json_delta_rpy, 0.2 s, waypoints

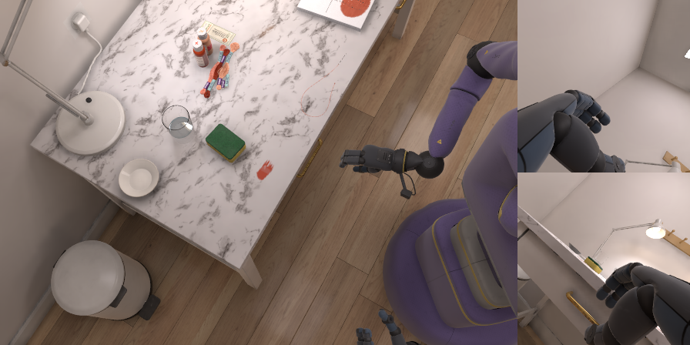R 402 -320 724, 57 -30 -76, 66 -38 65, 35, tips 17 15 106, 26 66 106, 7 66 106. L 511 89 942, 24 -89 38, -84 -39 -38, 45, tips 16 -10 106, 26 -70 107, 7 -70 107. Camera 675 90 1976, -2 -34 -94, -97 25 -7

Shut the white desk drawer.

{"done": true}
